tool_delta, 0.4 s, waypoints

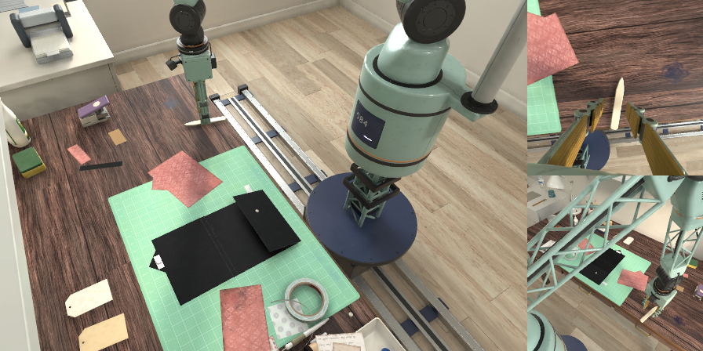R -203 786 970, 0 100 0, -27 0 96, 55. Camera 839, 0 75 66, 100 0 0

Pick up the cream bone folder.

R500507524500500501500
